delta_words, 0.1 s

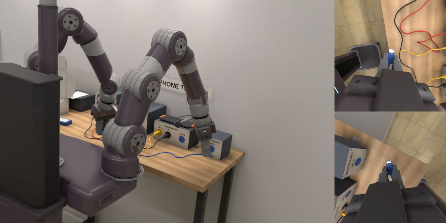R 204 587 1328, 27 96 5, 6 4 -100, 16. L -211 577 1429, -16 95 27, 78 -5 62, 16. Base. Camera 657, 3 31 95, 100 -9 0

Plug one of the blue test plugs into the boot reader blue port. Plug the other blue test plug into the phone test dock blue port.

R right 7 up 1 away 4 ccw 6 close 16 L right 47 down 1 near 28 tipnear 1 cw 2 tipright 1 close 16 B500500500
